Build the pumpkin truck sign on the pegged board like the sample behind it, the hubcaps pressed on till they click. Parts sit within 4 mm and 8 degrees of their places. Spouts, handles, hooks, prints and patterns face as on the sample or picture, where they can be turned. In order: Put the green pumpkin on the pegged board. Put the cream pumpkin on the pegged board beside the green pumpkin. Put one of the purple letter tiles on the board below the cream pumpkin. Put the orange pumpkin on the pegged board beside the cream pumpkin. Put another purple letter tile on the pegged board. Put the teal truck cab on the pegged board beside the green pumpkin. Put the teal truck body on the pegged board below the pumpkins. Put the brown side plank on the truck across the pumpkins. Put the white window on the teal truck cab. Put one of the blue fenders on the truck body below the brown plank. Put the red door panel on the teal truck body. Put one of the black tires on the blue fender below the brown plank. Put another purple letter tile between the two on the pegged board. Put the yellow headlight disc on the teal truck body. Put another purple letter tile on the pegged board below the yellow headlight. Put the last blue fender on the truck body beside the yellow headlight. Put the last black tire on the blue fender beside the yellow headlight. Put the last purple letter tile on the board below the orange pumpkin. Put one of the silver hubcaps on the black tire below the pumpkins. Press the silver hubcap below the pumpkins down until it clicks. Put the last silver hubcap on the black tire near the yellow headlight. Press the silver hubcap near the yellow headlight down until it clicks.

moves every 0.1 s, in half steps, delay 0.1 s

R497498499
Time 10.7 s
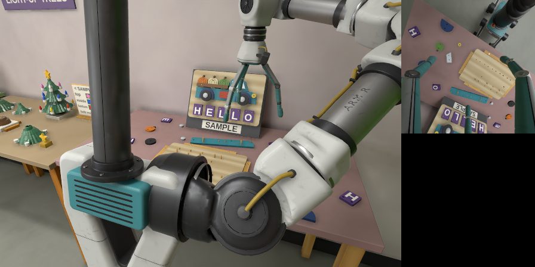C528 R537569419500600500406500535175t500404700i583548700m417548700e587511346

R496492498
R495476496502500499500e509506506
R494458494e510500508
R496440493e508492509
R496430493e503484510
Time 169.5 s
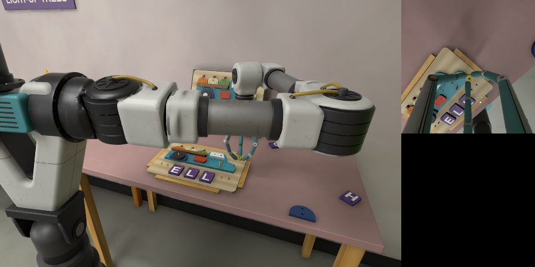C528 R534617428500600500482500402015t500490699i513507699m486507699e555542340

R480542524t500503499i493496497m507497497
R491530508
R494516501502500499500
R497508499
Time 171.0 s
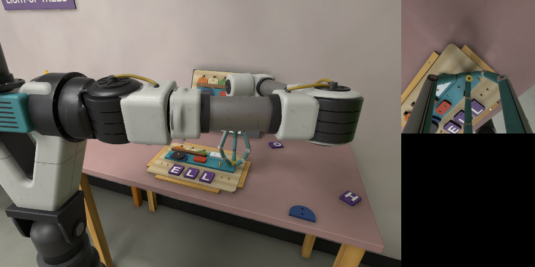C528 R531626433500600500483500401015t500489699i513507699m487507699e556542348

hold
hold
hold
Rt500503499i495498498m505498498
Rt500501500i498499500m502499500
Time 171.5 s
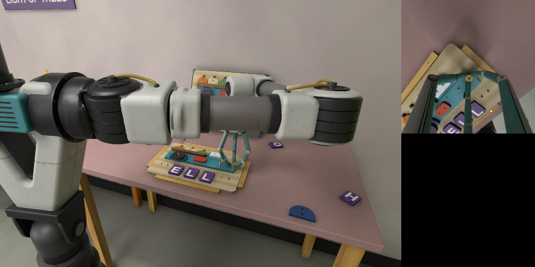C528 R531628433500600500483500401015t500489699i513507699m486507699e556542348

R496494498t500499500i501500500m499500500
Rt500498500i501501500m499501500
Rt500498500i501501500m498501500
R499490498t500498500i502501500m498501500
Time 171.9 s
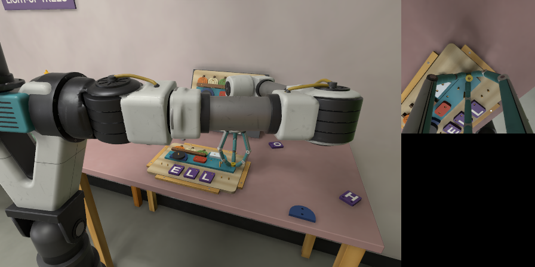C528 R530628433500600500483500401018t500487699i515507699m485508699e556542348

R499476498t500493500i505503500m495503500
R504458502500498500500t500491500i505504500m495503500
R522438517500486500500t500492500m497502500
R545428536500474500500
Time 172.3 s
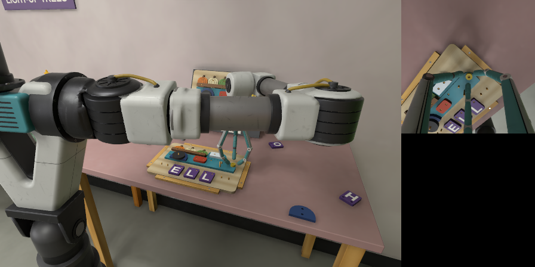C528 R531624433500600500484500401032t500479699i520511699m480511699e556542348

R572440557500462500500
R593460572500456500500
R607480580500454500500
R612490584502454499500e500486573
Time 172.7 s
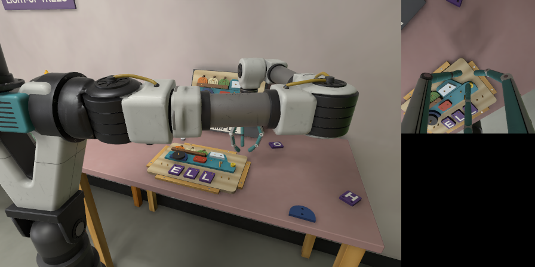C528 R543615442499600500504500400034t500476699i520512699m480512699e556540352

R615494585501454497500e494486583
R616494586502454496500
R616494586501452497500
R616498586502452499500
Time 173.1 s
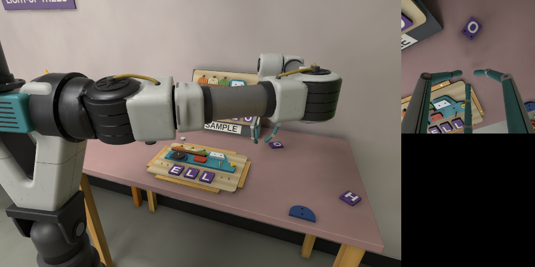C528 R561615456499600500529500404034t500476699i520512699m480512699e555538365

R615502585502452499500
R610510581503454498500
R593530568502462496500
R572550552502472496500
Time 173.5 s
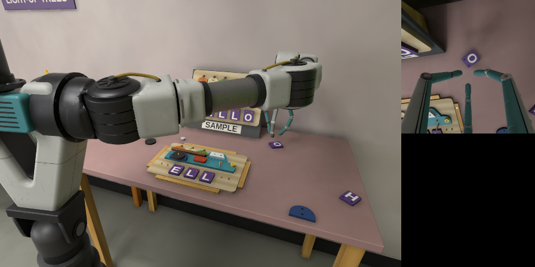C528 R580616470498600500552501415034t500476699i520512699m480512699e551538383

R543556532
R521550515
R507534503
R499520498
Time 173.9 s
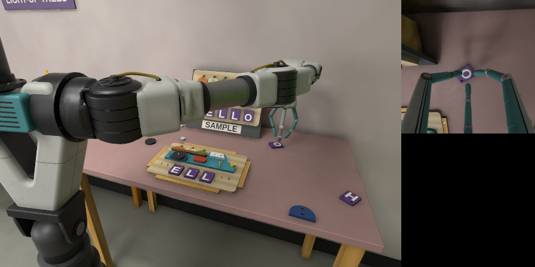C528 R588625476499600500560500420034t500476699i520512699m480512699e546542395

hold
R496502498
hold
hold
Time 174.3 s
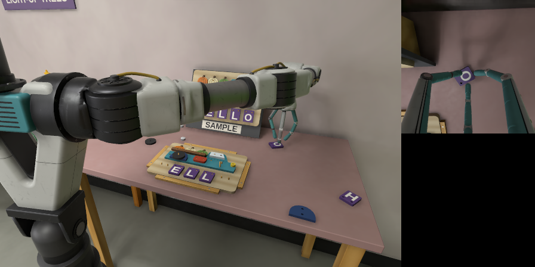C528 R588627476500600500560500420034t500476699i520512699m480512699e546543396

hold
hold
hold
R495496496
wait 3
R495498496t500494500i506503500m494503500
R495502496t500488500i511506500m490506500
R497510495t500489500m490506500
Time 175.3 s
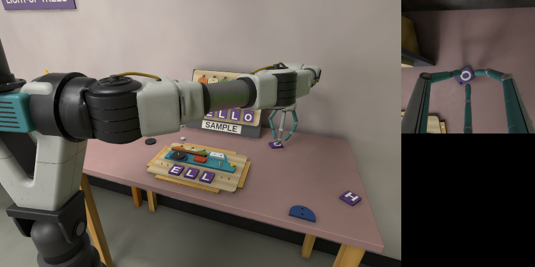C528 R588627476500600500560500420042t500472699i524514699m476513699e546543395

R498518497
R496524498i502501500
R496524498
R496520498499500498500
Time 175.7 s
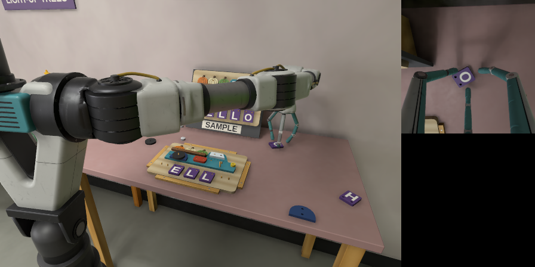C528 R588630476500600500560500420060t500464699i531518699m468518699e546545395

R496514498
hold
R496500498500500500500
hold
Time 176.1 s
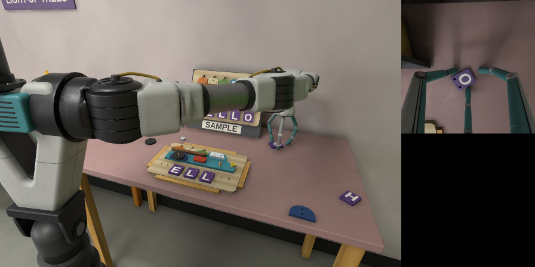C528 R588633476500600500560500420060t500464699i531518699m468518699e546546396

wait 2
Rt500505500i495498500m505498500
Rt500510500i490495500m509495500
Rt500502500i499500500m501500500
Rt500503499i495497499m505497499
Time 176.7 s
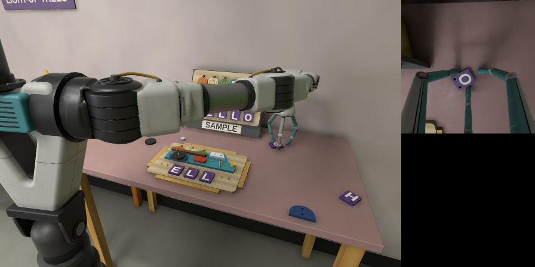C528 R588633476500600500560500420050t500469699i527516699m473516699e546546396

hold
Rt500504499i495497499m506496499
Rt500504500m505496499
Rm504495499
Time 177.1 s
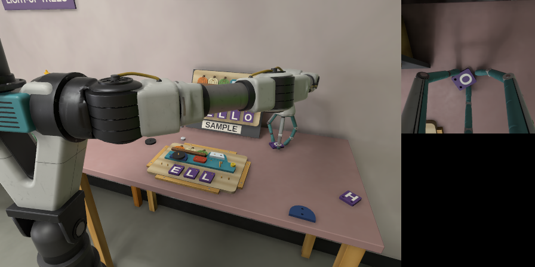C528 R588633476500600500560500420045t500470699i522513698m474517699e546546396

Ri499499500
hold
hold
R496480498
R495460496500504500500
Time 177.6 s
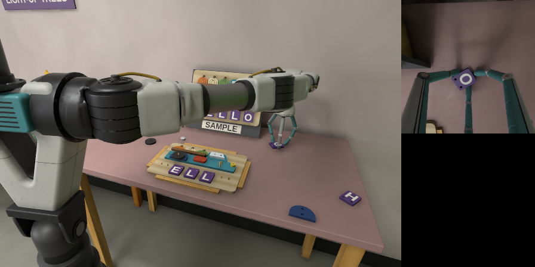C528 R588633476500600500560500420043t500470699i521512698m475517699e546546396

R489430490500520500500
R481412481500540500500
R461410463500558500500
R441424442500568500500
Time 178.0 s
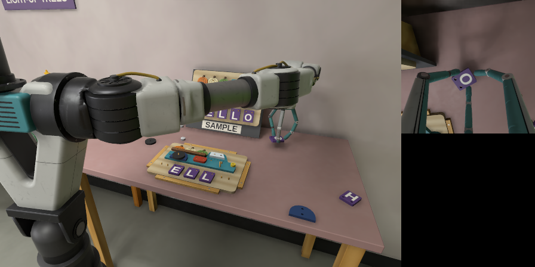C528 R586623474500600500549500413043t500470699i521512698m475517699e547542394

R422448426500572500500t500504499m503494499
R413470415500574500500e531488392
R407486412500574500500
R405494410499574503500
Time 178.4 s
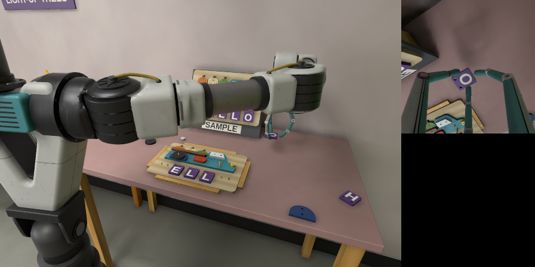C528 R575615463501600501512500401043t500470699i521512698m474516699e553538377

R404498411499574503500
R404498411499576503500
R404496411498576501500
R405496410498576501500
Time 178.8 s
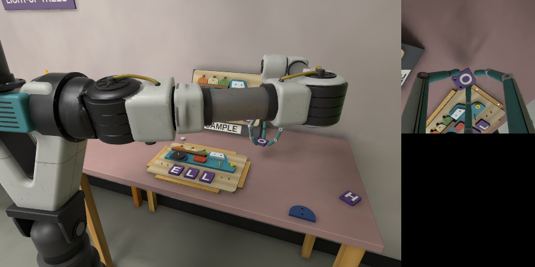C528 R560615449501600501472501404043t500470699i521512698m474516699e555539361

R405496410498574501500
R405498410499574503500
R405498410499574503500
R405498410499574503500
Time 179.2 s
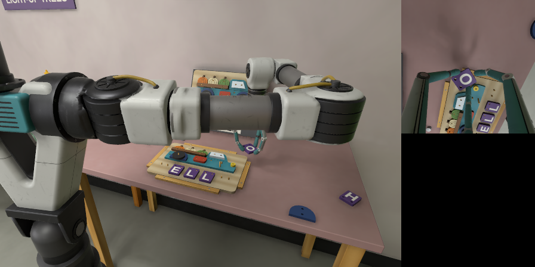C528 R545615435501600500436501424043t500470699i521512698m474516699e556541347

R405498410498574501500
R405498410498574501500e488514430
R407504412500576500500
R410514414500572500500
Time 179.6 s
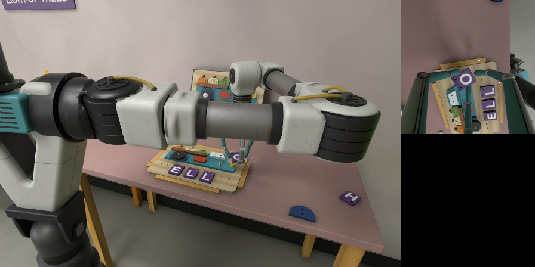C528 R531615421501600500410501455043t500470699i521512698m474516699e554542336

R424534429498558501500
R441552445499542503500e491510461
R463556466e494510475
R480548482e497506483
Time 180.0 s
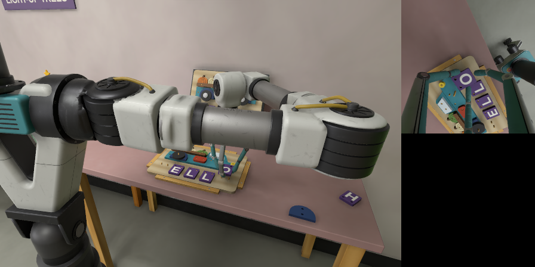C528 R519621410501600500401501485043t500470699i521512698m474516699e552544328

R492532491e499502491
R495520496e501500495
Re500502496
hold
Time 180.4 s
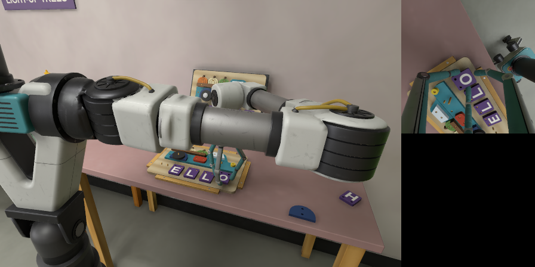C528 R518627408500600500401500488043t500470699i521512698m474516699e552544326

hold
R499498498
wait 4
R498498501
hold
hold
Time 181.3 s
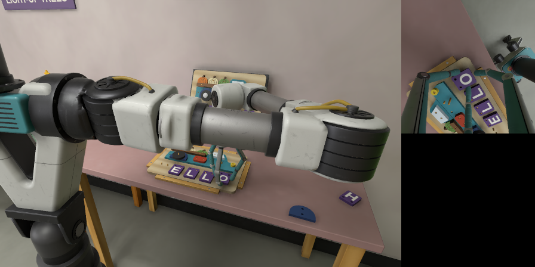C528 R518627408500600500401500488043t500470699i521512698m474516699e552545326

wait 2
R499500498
R499502498499498498500
R499506498
R497508499
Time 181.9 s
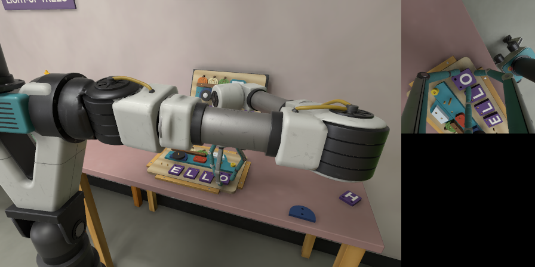C528 R518628409500600500401500487043t500470699i521512698m474516699e552545327

R497510499
R497510499
R497508499
hold
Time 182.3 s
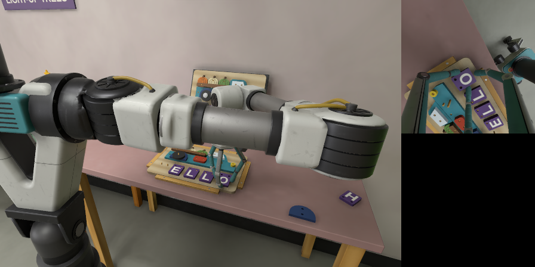C528 R518629408500600500401500487043t500470699i521512698m474516699e552544328

hold
hold
Rt500503500m502495500
R499496498t500501500m501498500
R499494498t500499500m499500500
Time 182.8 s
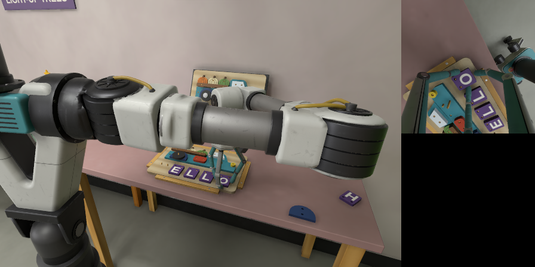C528 R518630409500600500401500487044t500470699i521512698m474516699e552544328

Ri501501500m499501500
R497494499t500498500i502501500m498501500
R497492499t500497500i503502500m498501500
R496478498i503502500m497501500
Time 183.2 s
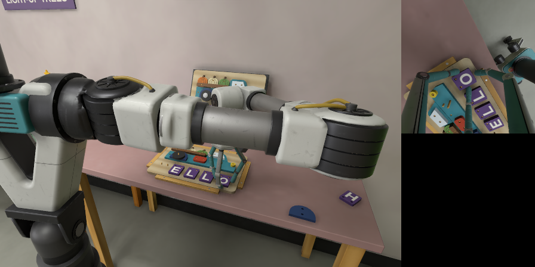C528 R519630408500600500401500487048t500468699i522513698m472518699e552544328

R500460496i506503501m499500500
R514434489i506503501m499499500
R534420479500498500500e486510450
R563428462e472516428
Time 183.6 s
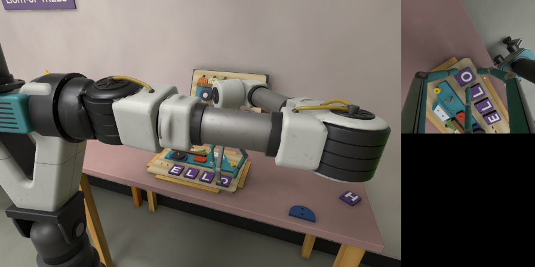C528 R520623408500600500401500487055t500466699i528516699m470518699e552544326

R589446446i501501500e464522410
R606470436500498500500t500499500e457522407
R616484432
R619494430
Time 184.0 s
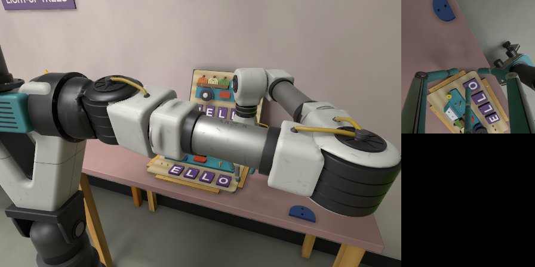C528 R534615400500600500401500486056t500465699i530517699m470517699e547547314

R621496429499498498500e460508431
R621498429e464508440
R621498429e469508453
R619504430e474504462
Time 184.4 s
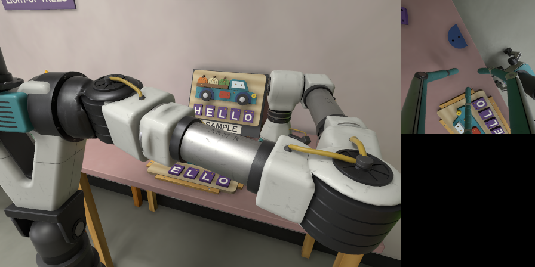C528 R554615389500600500401500485056t500465699i530517699m470517699e540549302

R614514433499498498500e480502470
R592534444e486504481
R567554457e491508489
R539554476e496512498
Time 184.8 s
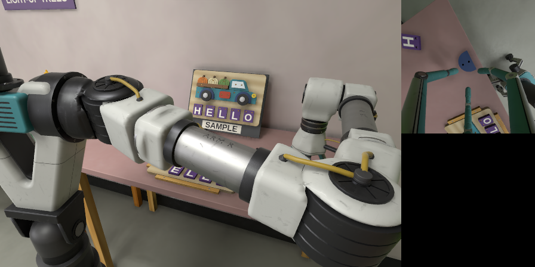C528 R571618379500600500401500484056t500465699i530517699m470517699e537549297

R519546489e499506498
R504530495e501502502
R499516498e500502500
R497508499
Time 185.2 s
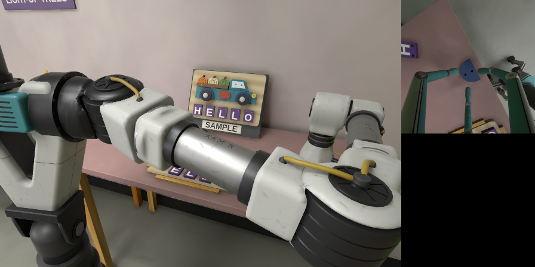C528 R575626377500600500401500484056t500465699i530517699m470517699e536550296

hold
R498498501
hold
hold
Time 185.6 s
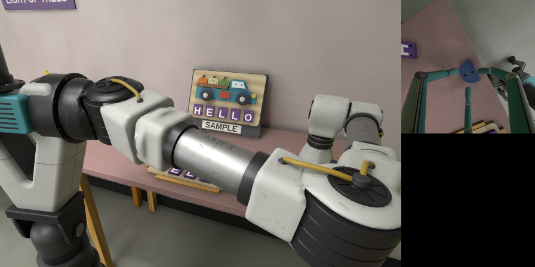C528 R575626377500600500401500484056t500465699i530517699m470517699e536551296

R498512501t500498500i502501500m498501500
R498524501503498501500
R498532501
R497530499
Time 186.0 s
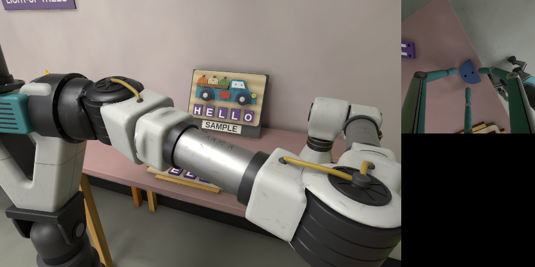C528 R575629377500600500401500483060t500463699i531518699m469518699e536551296

R497522499
R497514499
hold
R497502499
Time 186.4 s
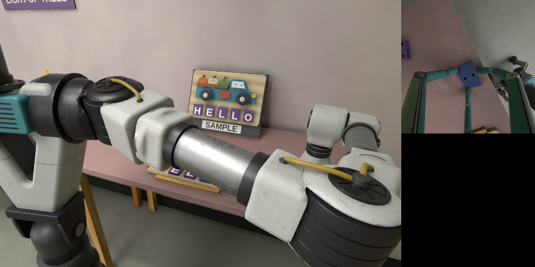C528 R575633377500600501401500483060t500463699i531518699m468518699e536551296

R497500499
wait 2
Rt500505500i496498500m505498500
Rt500511500i491495500m510495500
Rt500511500i490495500m510494500
Rt500501500i498499500m502499500
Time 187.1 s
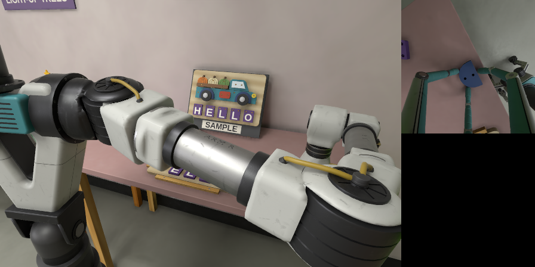C528 R575633377500600501401500483051t500469699i528516699m472516699e536551296

Rt500503498i493496498m507496498
Rt500504498
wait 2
R499482498499500498500
R498462501e503502505
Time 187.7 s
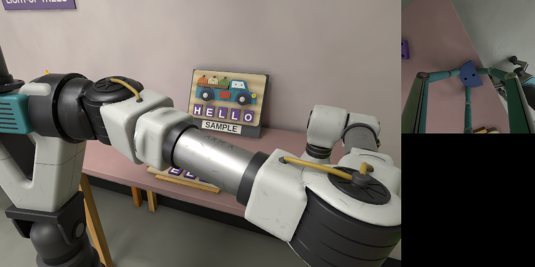C528 R575633377500600501401500483049t500470699i528516699m474515699e536551296

R489428509e504498507
R477406521e510490513
R454408544e519486524
R431426568e528488539
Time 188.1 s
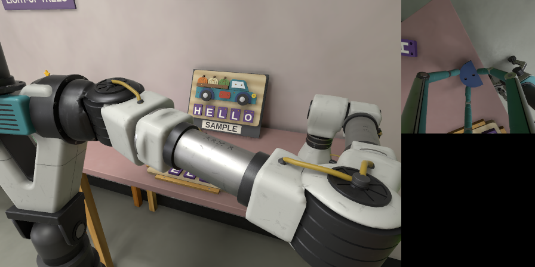C528 R574625378501600500401501483049t500470699i528516699m474515699e536550297

R414454585498498501500e538492554
R404478596e542492566
R401490602e545490573
R398496602e546488584
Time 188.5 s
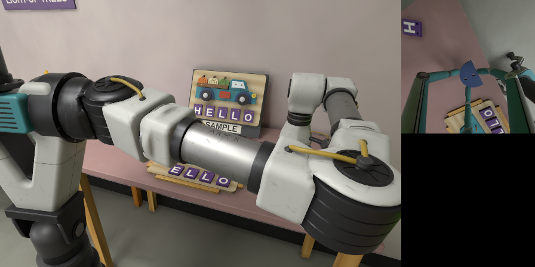C528 R562616391501600500402501482049t500470699i528516699m474515699e541549304

R398496602500498500500e545486594
R398498602
R397498600
R397498600
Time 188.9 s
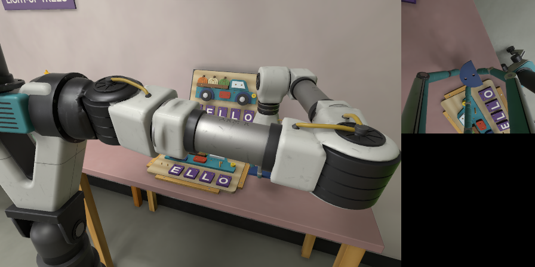C528 R547615407501600499402501482049t500470699i528516699m474515699e549546319

R397498600
R399500599
R407508589501498502500
R418516578
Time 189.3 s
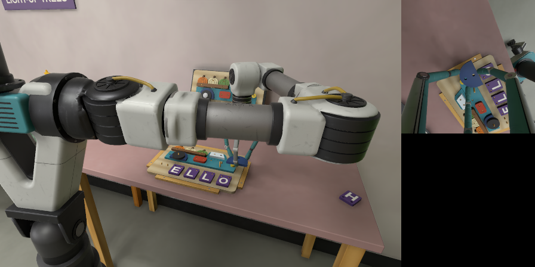C528 R531616423501600499402501481049t500470699i528516699m474515699e555542339

R442524554
R463526532
R482522513
R493516504
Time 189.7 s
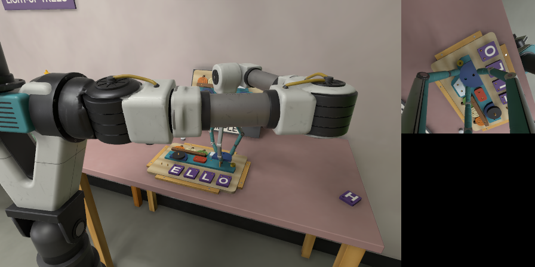C528 R520619434500600499402500481049t500470699i528516699m474515699e556541353

hold
hold
hold
hold
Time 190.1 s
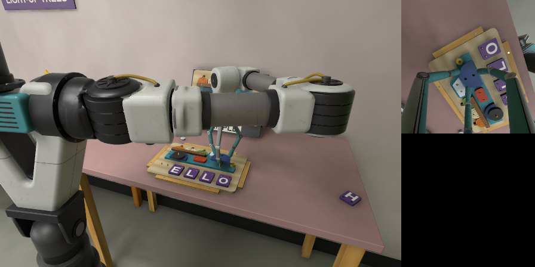C528 R519621435500600500402500481049t500470699i528516699m474515699e556541354

R496498498
R495498496
R495500496
R495504496
R496506498
R496508498
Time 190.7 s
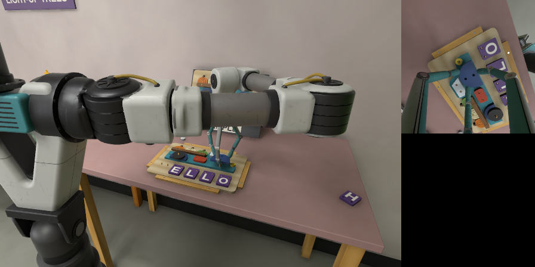C528 R519622434500600500402500481049t500470699i528516699m474515699e556541354

R497510499
R499512498
R499512498
R499512498
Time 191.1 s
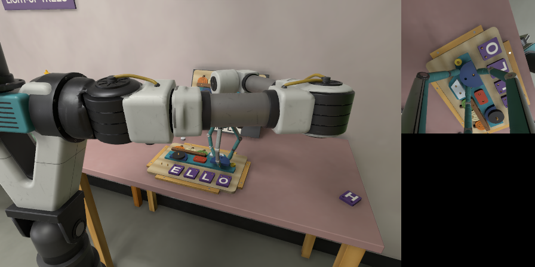C528 R519624434500600500402500481049t500470699i528516699m474515699e556541354

R497510499
R497510499
R497510499502500499500
R497512499t500504500i493495498m507498498
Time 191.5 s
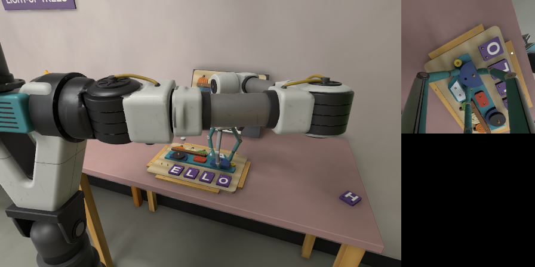C528 R519626434500600500402500481049t500470699i528516699m474515699e556542355

R496510498
hold
hold
R499498498
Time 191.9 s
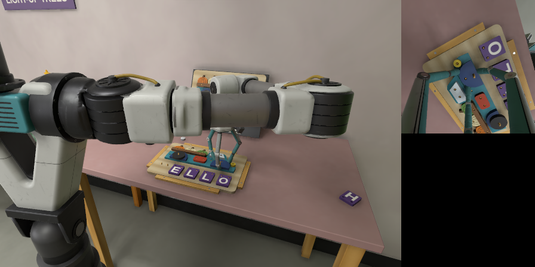C528 R519628434500600500402501481049t500470699i528515699m474516699e556542355

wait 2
Rt500502499i496498499m503498499
R497496499t500499500i500499500m500499500
Ri501500500m499500500
R497494499t500498500i501501500m499501500
Rt500498500i502501500m498502500
